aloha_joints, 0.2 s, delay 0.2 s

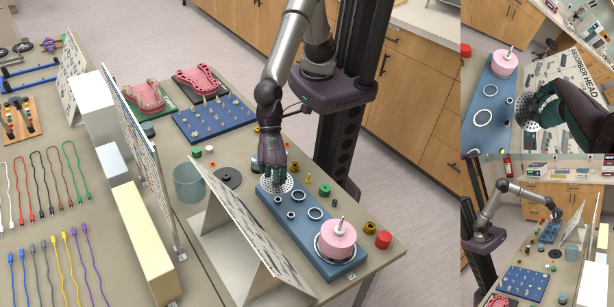R joints -40 37 4 82 30 32 -52, 460 465 190, 0 -1 -100, 29 96 -1, 13, tips 15 32 124, 24 60 125, 6 60 125, -10 43 56, -22 42 51. Torso joints 677. Base. Camera 792 1080 923, -23 -70 -67, -94 35 -5
[-0.702, 0.651, 0.065, 1.434, 0.529, 0.551, -0.916, 0.13, 0.015, 0.032, 0.124, 0.024, 0.060, 0.125, 0.006, 0.060, 0.125, -0.010, 0.043, 0.056, -0.022, 0.042, 0.051, 0.677, 0.000, 0.000, 0.000]

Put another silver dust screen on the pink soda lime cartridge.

[-0.909, 0.751, 0.034, 1.203, 0.432, 0.641, -0.742, 0.00, 0.017, 0.045, 0.120, 0.022, 0.052, 0.122, 0.006, 0.053, 0.122, -0.010, 0.043, 0.056, -0.021, 0.041, 0.051, 0.677, 0.000, 0.000, 0.001]
